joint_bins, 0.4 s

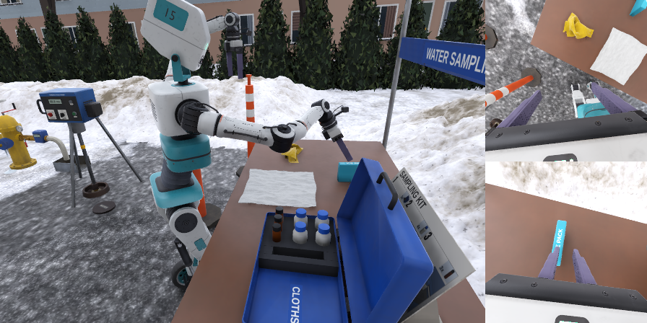R joints 72 31 -63 67 -138 83 -121, 697 -315 139, 45 -26 -85, -48 -87 1, 34. L joints 158 33 -125 87 142 -104 42, 386 213 465, 0 0 -100, 0 -100 0, 128. Torso joints 389. Base. Camera -165 -1213 667, 34 85 -42, 92 -39 -5

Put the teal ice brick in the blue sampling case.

136 101 124 72 127 105 112 67 128 128 128 128 128 128 128 255 128 128 128 128
